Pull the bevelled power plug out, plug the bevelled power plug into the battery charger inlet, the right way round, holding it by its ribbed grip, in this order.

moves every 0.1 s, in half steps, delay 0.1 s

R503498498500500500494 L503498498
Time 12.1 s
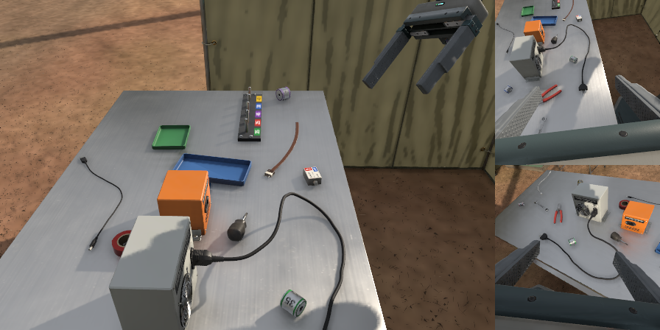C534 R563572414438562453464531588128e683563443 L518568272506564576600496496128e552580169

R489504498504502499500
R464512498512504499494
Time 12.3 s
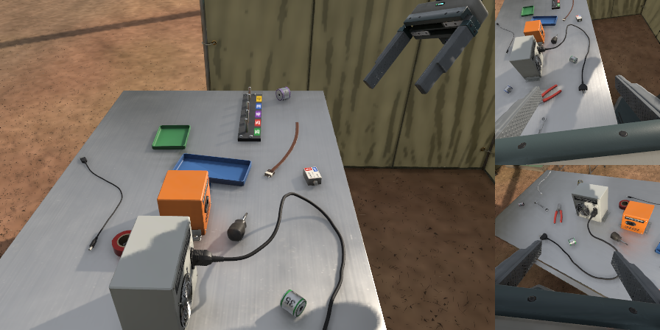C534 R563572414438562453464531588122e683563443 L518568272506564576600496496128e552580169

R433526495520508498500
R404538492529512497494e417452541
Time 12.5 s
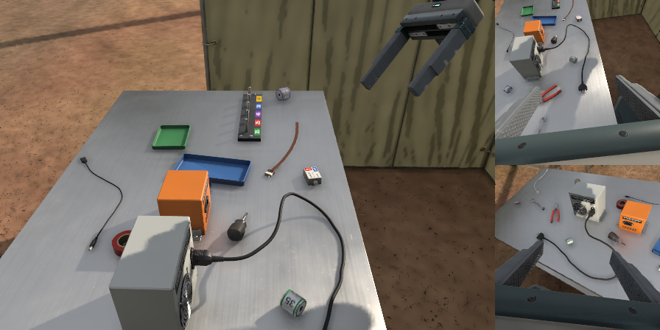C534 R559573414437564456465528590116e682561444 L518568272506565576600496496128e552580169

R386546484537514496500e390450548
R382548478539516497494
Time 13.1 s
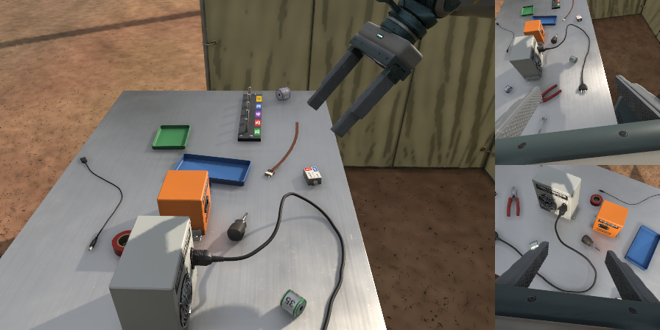C534 R528587408437577489478496597099e643551457 L518568272506565576600496496128e552580169

R398552442539516497500
R404550436540518499494
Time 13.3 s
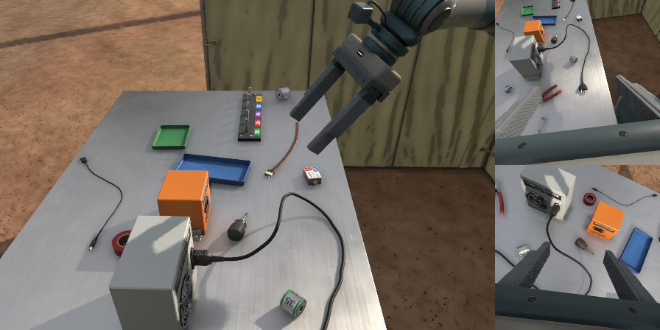C534 R519592403438579501482485597093e624554458 L518568272506565576600496496128e552580169

R409552429540518499500e254564452
R416552425540518499494e261564428
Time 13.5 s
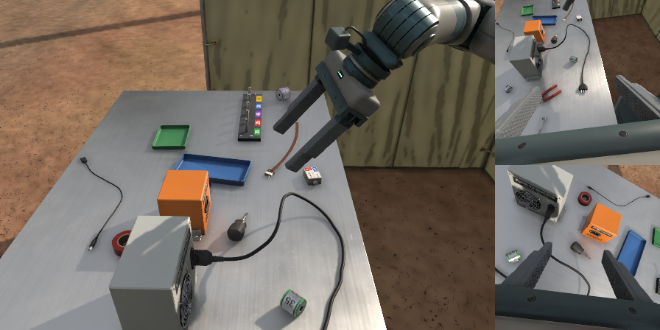C534 R513595399439578510485477596087e614557457 L518568272506565576600496496128e552580169

R421552421540516499500e274560404
R428554418542516497494e289558387
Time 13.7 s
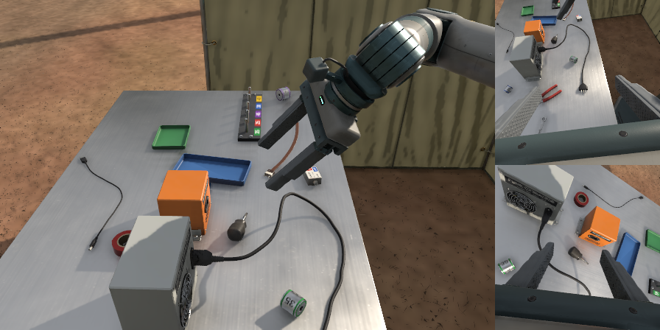C534 R506600393440577521490466594081e594562452 L518568272506565576600496496128e552580169

R432558416542516497500e306536372
R436564415541516496494e324508364
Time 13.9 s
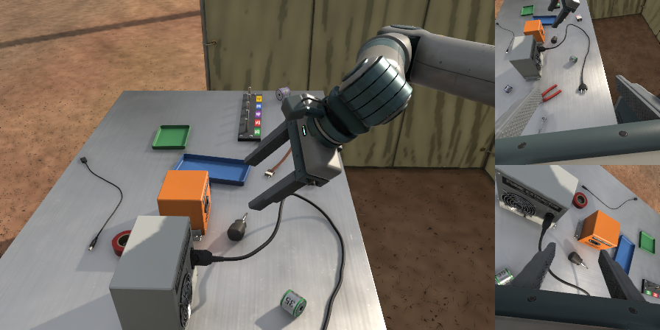C534 R499605386442575533493456589075e576567443 L518568272506565576600496496128e552580169

R441570419541516496500e345486362
R448576426541516496494e361476353
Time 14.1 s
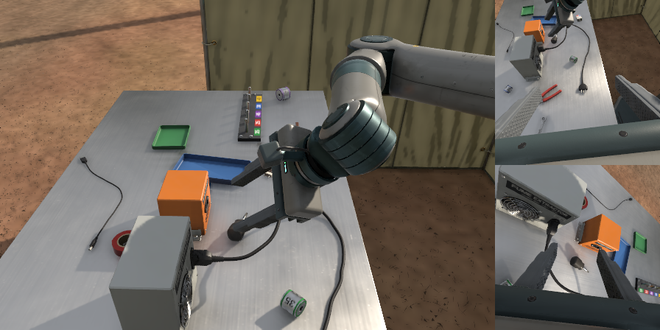C534 R492613378446570547497443582069e554568427 L518568272506565576600496496128e552580169

R454578442538514498500e385476361
R462578460533512499495e410478375
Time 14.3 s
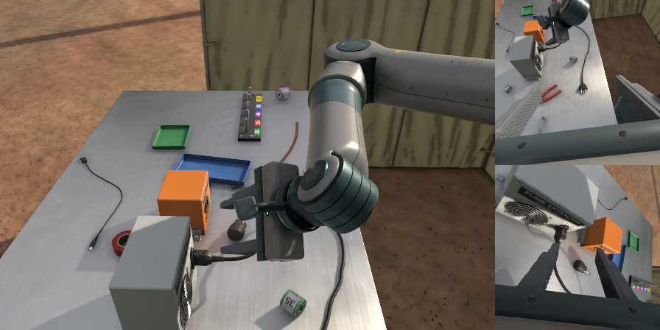C534 R489618373449566555499436577063e548567420 L518568272506565576600496496128e552580169

R475568481526510499500e438484404
R484556499520508498500e458486429
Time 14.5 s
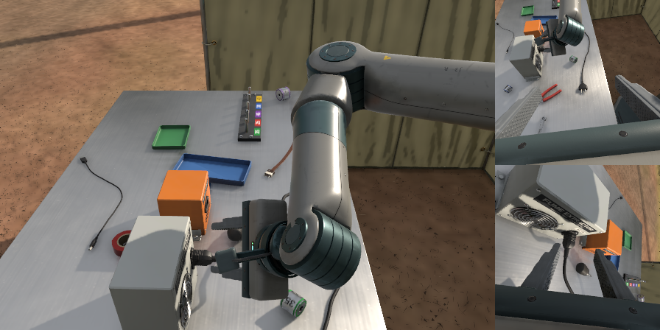C534 R485625370451560563502428570058e539565409 L518568272506564576600496496128e552580169

R492538506e476494456
R498520504506502498500e488492479
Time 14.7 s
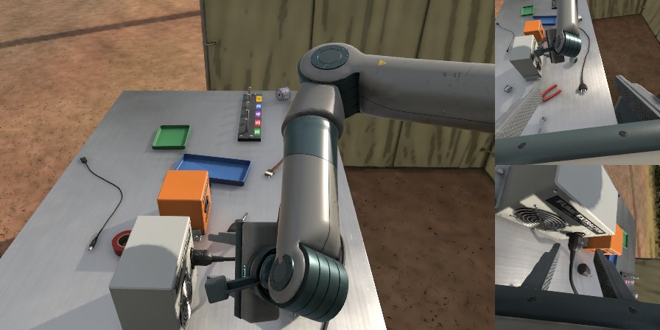C534 R484630370453556568503424565058e535564402 L518568272506564576600496496128e552580169

R501506502
R503500500500500500500
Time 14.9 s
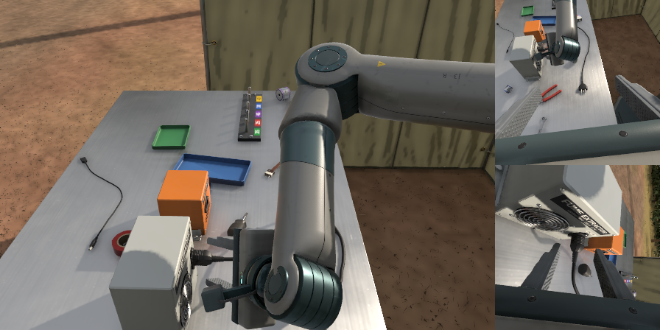C534 R483632370454555569503423564058e534563400 L518568272506564576600496496128e552580168

hold
hold
R497504510e500496500
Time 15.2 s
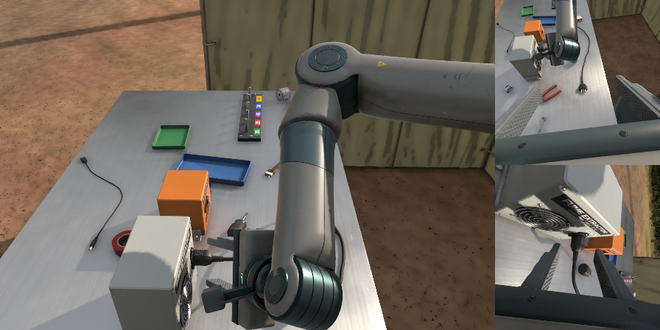C534 R483632370454555569503423564058e534563400 L518568272506564576600496496128e552580169

R486516525e502484506
R476526539e504484509
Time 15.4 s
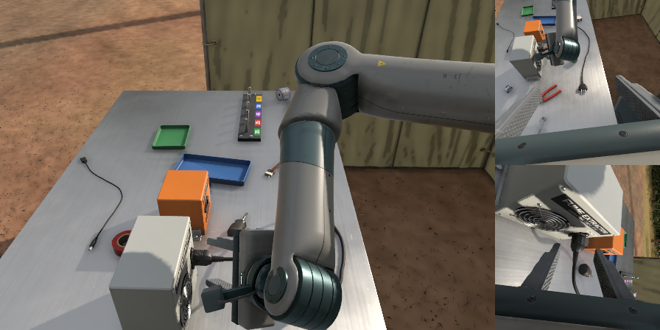C534 R482633371454555569503423564058e534562400 L518568272506564576600496496128e552580169

R472532544498500501491
R475530542
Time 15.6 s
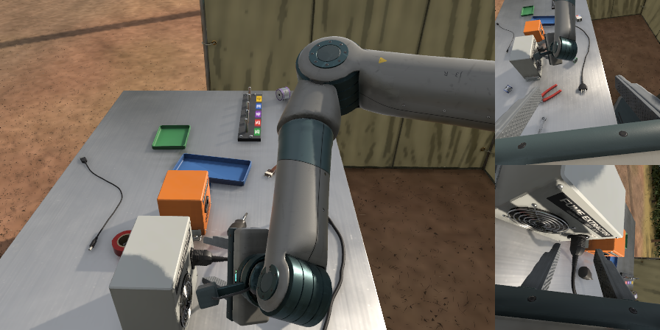C534 R481635374454555569504423564057e534561401 L518568272506564576600496496128e552580169

R481526533
R488516521
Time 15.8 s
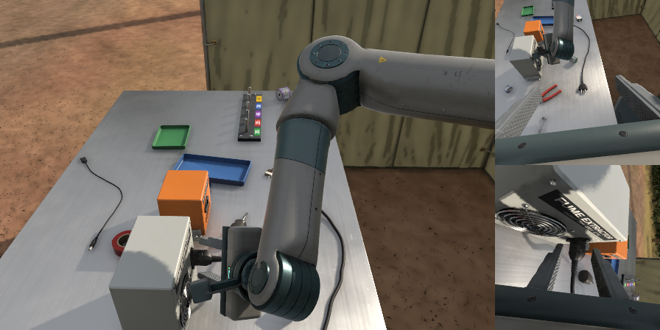C534 R478638378454556569504423564049e535561402 L518568272506564576600496496128e552580168

hold
R500500503
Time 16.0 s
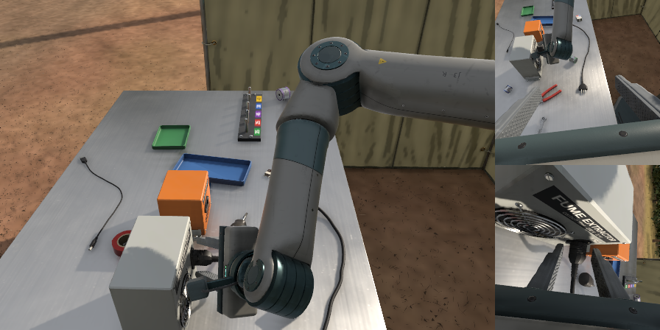C534 R477639380454556569504424564049e536562403 L518568272506564576600496496128e552580168

R501498502500500500460
R503498500500500500460
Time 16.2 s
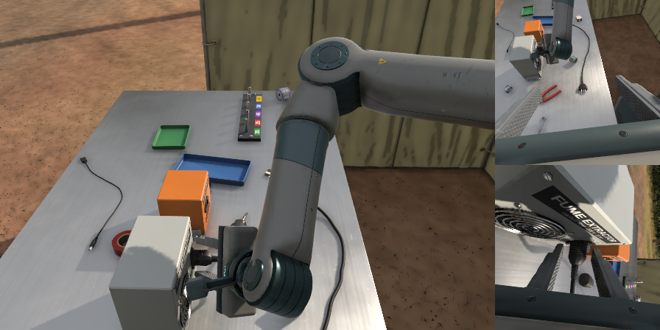C534 R477639380454556569504424564048e536562403 L518568272506564576600496496128e552580168

R503498500500500500466
hold
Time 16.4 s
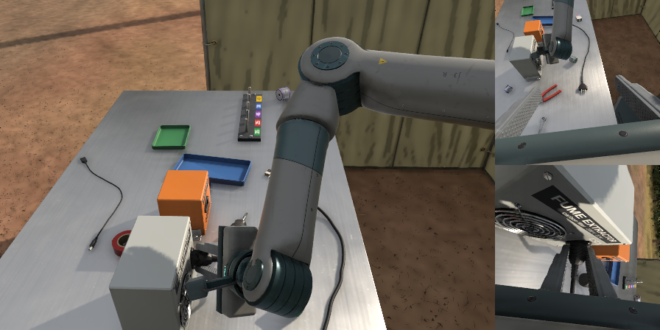C534 R477639380454556569504424564028e536562403 L518568272506564576600496496128e552580168

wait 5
R506496501
hold
hold
hold
